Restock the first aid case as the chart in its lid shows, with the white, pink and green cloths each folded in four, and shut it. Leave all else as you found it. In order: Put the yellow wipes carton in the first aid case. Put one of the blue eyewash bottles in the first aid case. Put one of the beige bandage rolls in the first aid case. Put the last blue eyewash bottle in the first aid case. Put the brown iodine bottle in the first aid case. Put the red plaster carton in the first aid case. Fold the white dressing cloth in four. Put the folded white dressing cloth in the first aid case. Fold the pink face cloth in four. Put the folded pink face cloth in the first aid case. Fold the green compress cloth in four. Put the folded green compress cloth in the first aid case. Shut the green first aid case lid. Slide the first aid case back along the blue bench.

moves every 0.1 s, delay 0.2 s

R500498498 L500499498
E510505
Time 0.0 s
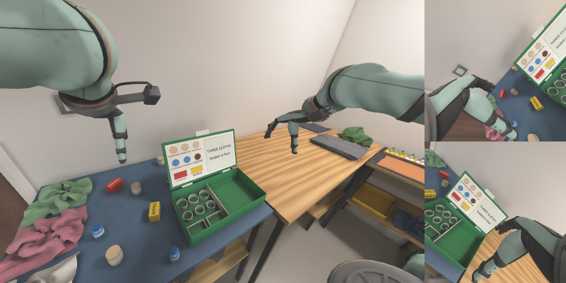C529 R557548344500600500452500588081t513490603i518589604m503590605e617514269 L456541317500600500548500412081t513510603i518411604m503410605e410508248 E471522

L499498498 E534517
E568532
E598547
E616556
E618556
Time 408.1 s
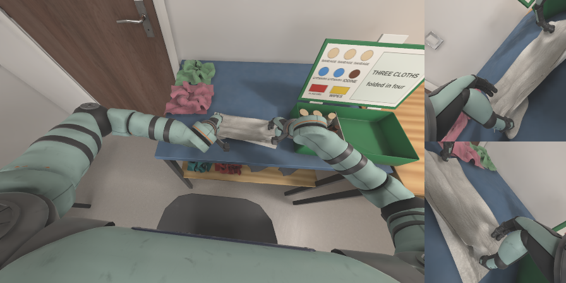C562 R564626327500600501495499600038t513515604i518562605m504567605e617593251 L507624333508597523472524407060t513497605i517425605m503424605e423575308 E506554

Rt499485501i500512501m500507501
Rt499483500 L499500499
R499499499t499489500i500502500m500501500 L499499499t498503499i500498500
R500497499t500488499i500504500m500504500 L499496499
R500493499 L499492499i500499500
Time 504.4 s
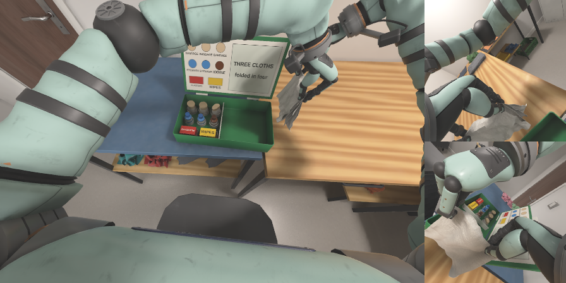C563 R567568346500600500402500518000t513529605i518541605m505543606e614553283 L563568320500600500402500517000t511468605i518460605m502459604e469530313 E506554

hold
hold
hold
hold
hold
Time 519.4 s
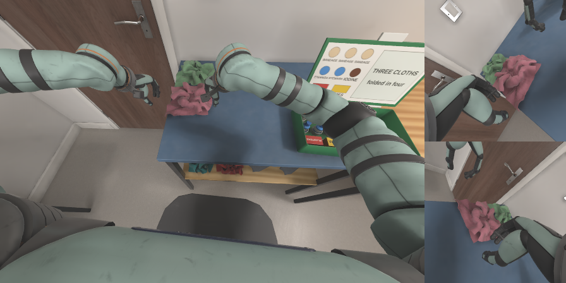C562 R503592341500600499459501591026t513520604i517558605m504559605e581567299 L450592345500600500468500405029t512482604i518440605m503440605e383527283 E506554

L504505505500513499500
L504506505500513499500
L505507505501513500500
L505507505501513500500
L504507505500513500500
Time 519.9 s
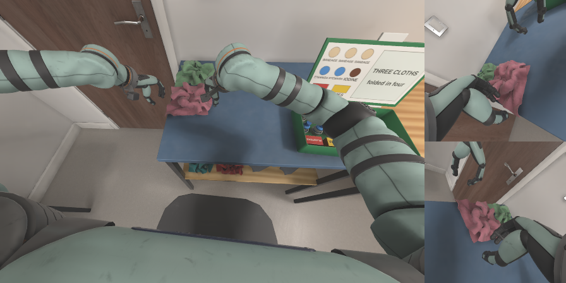C562 R503592341500600499459501591026t513520604i517558605m504559605e581567299 L452596348500600499445500416029t512482604i518440605m503440605e384529285 E506554

L505509504500514500500
L505510505501514500500
L505509505501513500500
L505509505500513501500
L506511506500513501500
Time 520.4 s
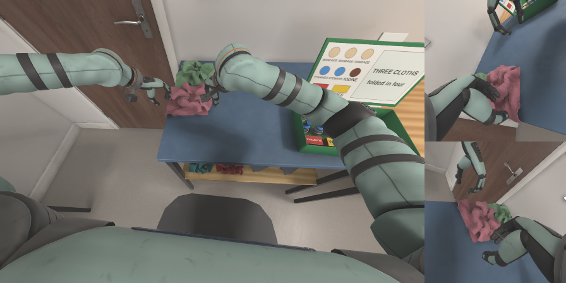C562 R503592341500600499459501591026t513520604i517558605m504559605e581567299 L454601351501600500426500433029t512482604i518440605m503440605e386533289 E506554

L506513506500513500500
L506515507500513500500
L506518507501514500500
L506522506501514500500e513520513
L505523504500512501500
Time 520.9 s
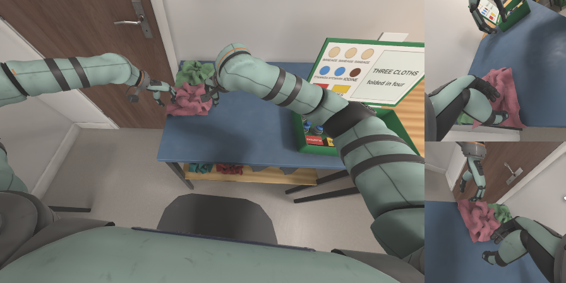C562 R503592341500600499459501591026t513520604i517558605m504559605e581567299 L457609355500600499412500453029t512482604i518440605m503440605e390541294 E506554

L503522502500508501500
L501520500501504500500
L501515499501502500500
L501511498
L500506498
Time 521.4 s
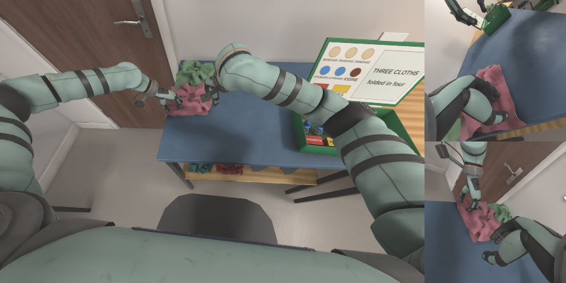C563 R503592341500600499459501591026t513520604i517558605m504559605e581567299 L459622358500600500404500471029t512482604i518440605m503440605e395551299 E506554

hold
L501498499
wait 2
L501499499
L501500499
hold
L501500499t500499500
L501501499
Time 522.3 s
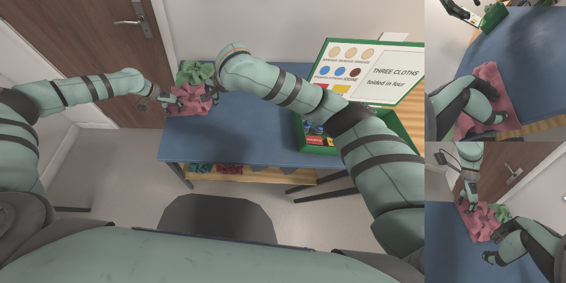C562 R503592341500600499459501591026t513520604i517558605m504559605e581567299 L459625358500600500404500471029t512482604i518440605m503440605e396554299 E506554

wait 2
Lt500495500i500505500m500505500
hold
Lm500505500
Lt500496500i500505500m500505500
Lt500496500i500505500m500505500
Lm500505500
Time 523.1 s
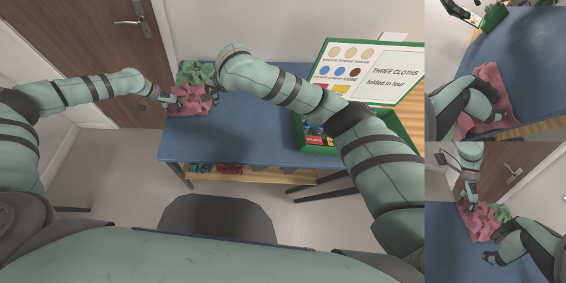C562 R503592341500600499459501591026t513520604i517558605m504559605e581567299 L459625358500600500404500471021t512478604i518444605m503444605e396554299 E506554

Lt500496500i500505500m500505500
Lt500496500i500505500m500505500
Lt500496500i500505500m500505500
Lt500495500i500505500m500505500
Lt500495500i500505500m500505500
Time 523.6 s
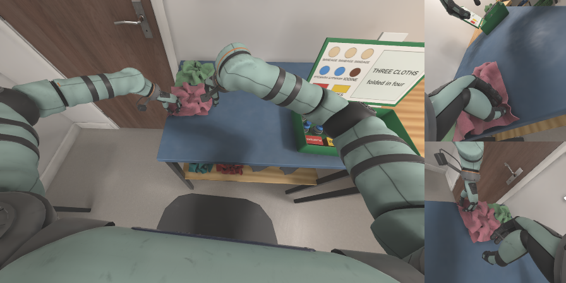C562 R503592341500600499459501591026t513520604i517558605m504559605e581567299 L459625358500600500404500471009t512473604i518451605m503451605e396554299 E506554

Lt500495500i500505500m500505500
Lt501494500i500505499m500506500
Lt501496499i500506498m500506499
Lt502486495i499509496m501505497
Lt503475489i498516493m501508495
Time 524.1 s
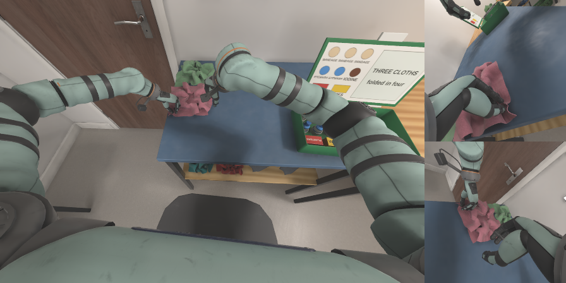C562 R503592341500600499459501591026t513520604i517558605m504559605e581567299 L459625358500600500404500471000t512470605i518457606m503457606e396554299 E506554

Lt505467483i497520489m501511493
Lt505468484
hold
hold
hold
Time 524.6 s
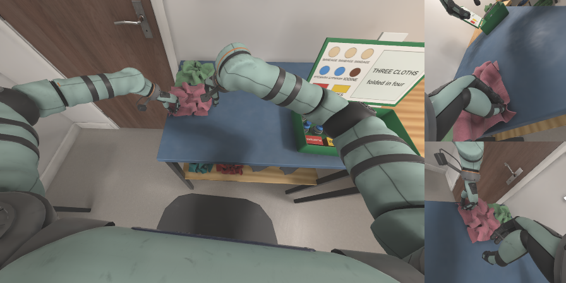C562 R503592341500600499459501591026t513520604i517558605m504559605e581567299 L459625358500600500404500471000t512469605i518459605m504458606e396554299 E506554

hold
L500496498
L499491498
L499484499
L499479498
L499476497
L498475498
L499475498499500500500
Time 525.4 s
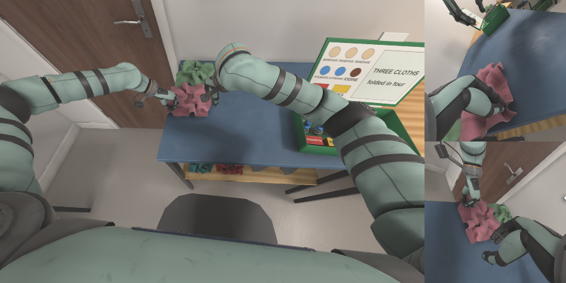C563 R503592341500600499459501591026t513520604i517558605m504559605e581567299 L458620358500600500404500472000t512469605i518459605m504458606e395550298 E506554

L498475497
L498475497
L498475497
L499475497
L498476497e498487497
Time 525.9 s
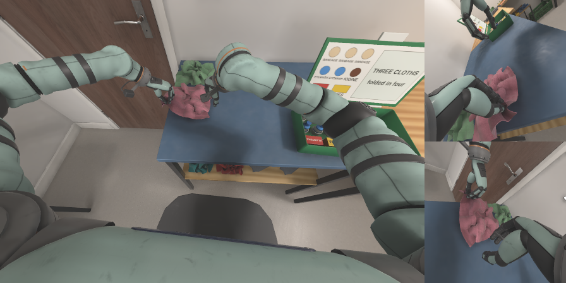C563 R503592341500600499459501591026t513520604i517558605m504559605e581567299 L457607357500600499404500471000t512469605i518459605m504458606e392544296 E506554

L498479497
L499482497
L500487497
L500490498
hold
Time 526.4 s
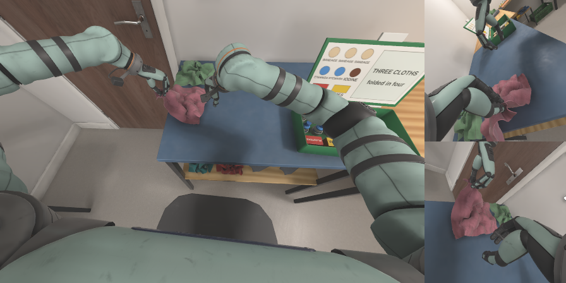C562 R503592341500600499459501591026t513520604i517558605m504559605e581567299 L455595356500600499404500471000t512469605i518459605m504458606e390537294 E506554

hold
hold
hold
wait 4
R499499499500498500500
R497500498500495500500
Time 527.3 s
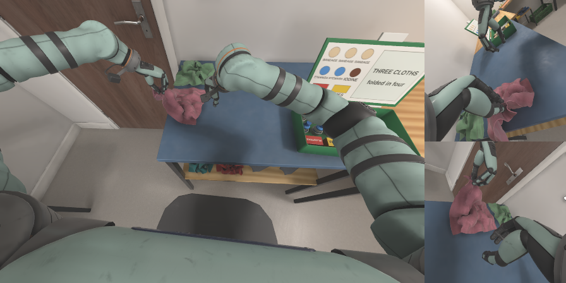C562 R503592341500600499459501591026t513520604i517558605m504559605e581567299 L455593356500600499404500471000t512469605i518459605m504458606e390536294 E506554

R494502498500492500500
R492503498500490500500
R492504498501488500500
R491505498501487501500
R490505498500488501500
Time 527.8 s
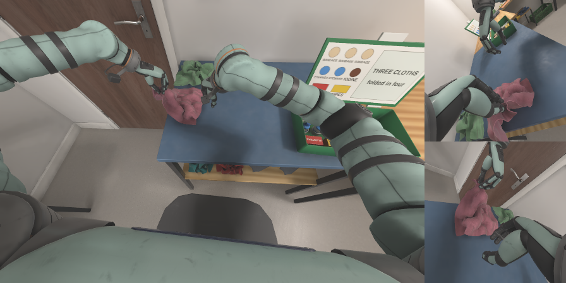C562 R500593341500600499449501586026t513520604i517558605m504559605e580568299 L455593356500600499404499471000t512469605i518459605m504458606e390536294 E506554

R490506498500488500500
R491507498500487500500
R491507498500487500500
R491507498500487500500
R491507499501487501500
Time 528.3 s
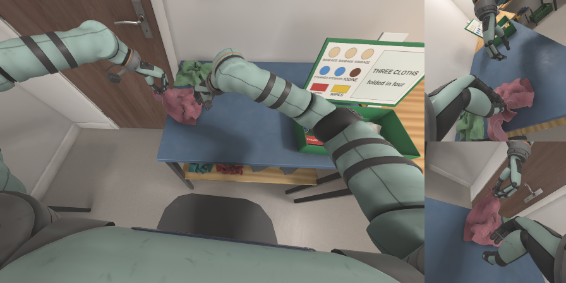C562 R494597341500600500430501571026t513520604i517558605m504559605e578571298 L455593356500600499404500471000t512469605i518459605m504458606e390536294 E506554

R490507499501488501500
R490508498500488500500
R491508499500487500500
R490508499500487500500
R490508500500488500500
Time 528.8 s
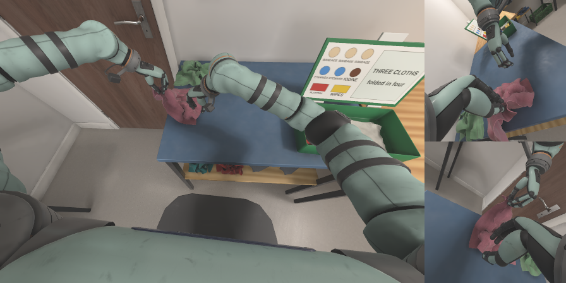C562 R488602341500600500415500552026t513520604i517558605m504559605e573574298 L455593356500600499404499471000t512469605i518459605m504458606e390536294 E506554

R489508500500488500500
R488508499500487501500
R488509499501487500500
R488510500501488500500
R490512500500488500500
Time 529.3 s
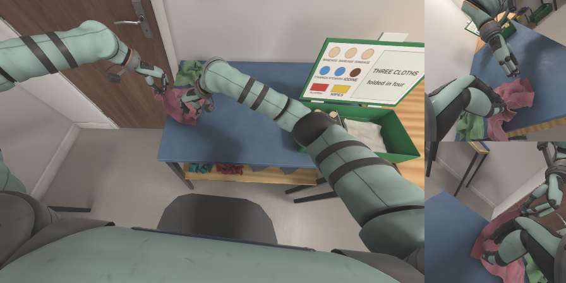C562 R482608341500600500404500530026t513520604i517558605m504559605e566575298 L455593356500600499404499471000t512469605i518459605m504458606e390536294 E506554

R493514499500488500500
R496516499500488500500
R498518499500492500500
R500518499
R501515500
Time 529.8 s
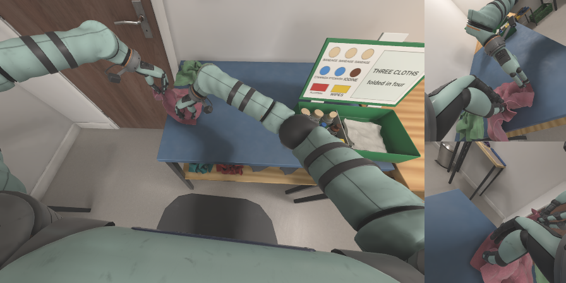C562 R477616341500600500400500506026t513520604i517558605m504559605e557577297 L455593356500600499404499471000t512469605i518459605m504458606e390536294 E506554

R501511500
R502507501
R502503503
R501501503
R501500502
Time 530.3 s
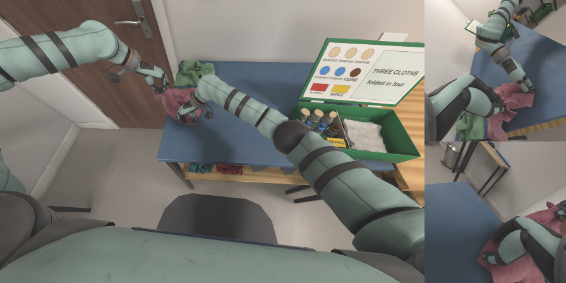C562 R477624342501600500400501504026t513520604i517558605m504559605e554580295 L455593356500600499404500471000t512469605i518459605m504458606e390536294 E506554

R501499501
hold
hold
hold
R501499498
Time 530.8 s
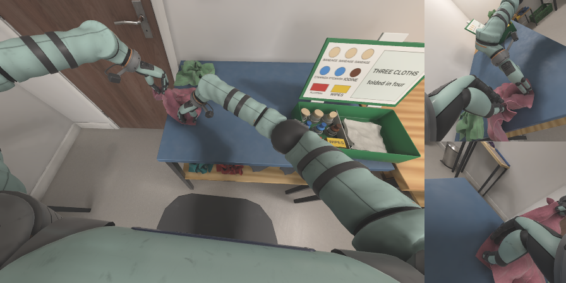C562 R477625344500600500400500504026t513520604i517558605m504559605e553579296 L455593356500600499404500471000t512469605i518459605m504458606e390536294 E506554

R501501498
R501502498
R501502499
hold
Ri501501501
hold
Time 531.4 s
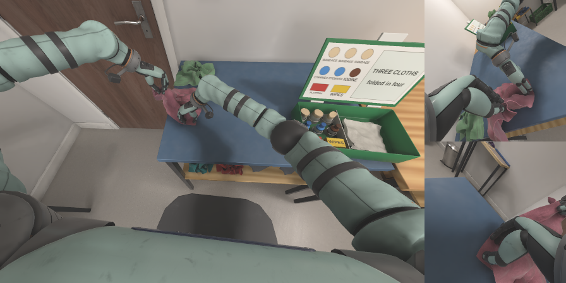C562 R477626344500600500400500504026t513520604i517558605m504558605e553579296 L455593356500600499404500471000t512469605i518459605m504458606e390536294 E506554

Rm500501501
hold
Rt500501501
hold
Rt500505500i500495500m500495500
Rt500506500
Rt500507500i500494500m500495500
R502501499i500495500m500495500
Rt500506500i500495500m500495500
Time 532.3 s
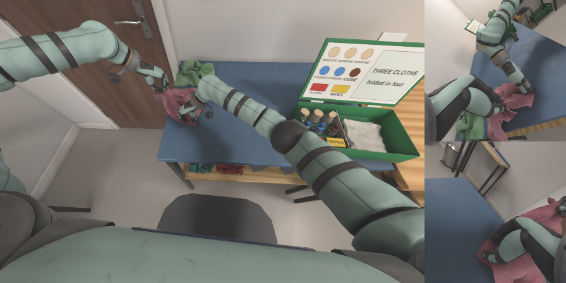C562 R477626344500600500400500504021t513522605i518555605m504555605e553579296 L455593356500600499404500471000t512469605i518459605m504458606e390537294 E506554

Rt500507499i500494500m500495500
Rt500507499i500494500m500495500
Rt500507500i500494500m500495500
R501501498t500505500i500494500m500495500
Rt500505500i500494499m500495500
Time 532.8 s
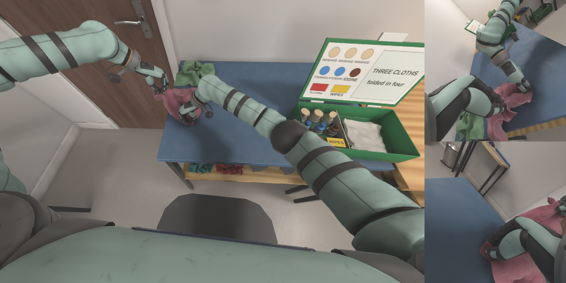C562 R477626344500600500400500504005t513530605i518547606m504548605e553579296 L455593356500600499404500471000t512469605i518459605m504458606e390536294 E506554

Rt500507499i500493498m500495500
Rt500502499i500496499m500494500
Rt501508498i499494498m500497499
R502501499t502520492i497486494m500494496
R502501499t504531486i497481490m501491494
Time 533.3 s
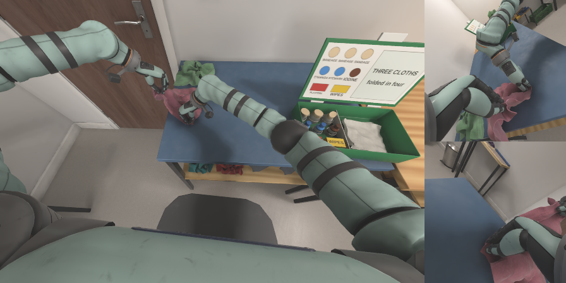C562 R477626344500600500400500504000t512531606i519542606m504542606e553579296 L455593356500600499404500471000t512469605i518459605m504458606e390536294 E506554

Rt505534483i496479489m501489494 L501498499
hold
hold
R501501499
hold
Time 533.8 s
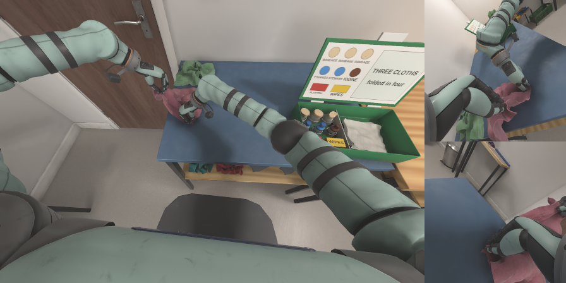C562 R477626344500600500400500504000t511534605i518539604m503542606e553579296 L455593356500600499404500471000t512469605i518459605m504458606e390536294 E506554

hold
R504496499500501500500 L501497499
R508491499 L502496499
R511484499500502500500 L503494499501500500500
R514479499 L504493499
R516477499500502501500 L504491499
